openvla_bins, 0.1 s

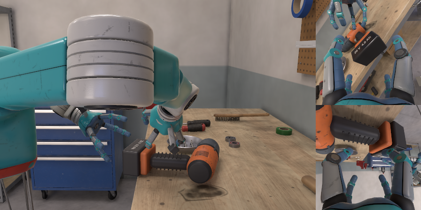R 7 75 765, -16 48 86, -79 -59 18, 87, tips 0 -53 124, 47 0 123, 0 48 123, -50 0 123. L -129 104 841, 82 49 -31, -42 13 -90, 126, tips 0 73 123, 73 0 123, 0 -73 123, -73 0 123. Camera 1247, 0 -98 -20

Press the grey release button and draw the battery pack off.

128 128 128 128 128 128 160 128 129 128 127 128 128 128 127 128 129 128 128 128 128 128 128 128 128 255 128 128 128 128 128 128 128 128 128 128 128 128
